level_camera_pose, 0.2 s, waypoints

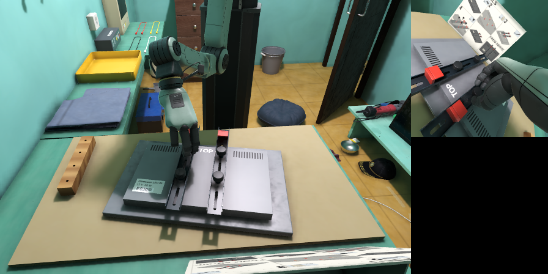R -58 487 575, 0 100 0, 29 0 -96, 30, tips 19 31 149, 31 81 150, 8 81 150, -13 48 79. Base. Camera 595, -1 62 78, 100 1 0
R485622394500600500529500404030t500500500i500500500m500500500r500500500 B500500500

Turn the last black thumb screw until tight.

R485622394500600500560500420022t500506500i500496500m500495500
